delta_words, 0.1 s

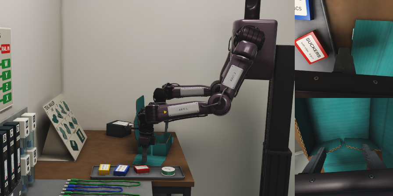R 77 509 1995, -3 100 1, -98 -3 19, 72. L 2 552 1617, -3 100 1, 19 0 98, 0. Base. Camera 589, 0 16 99, 100 -3 0

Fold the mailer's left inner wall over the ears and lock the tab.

R right 2 down 12 near 1 tipaway 0 open 1 L left 2 down 1 away 2 tipaway 0 B500500500
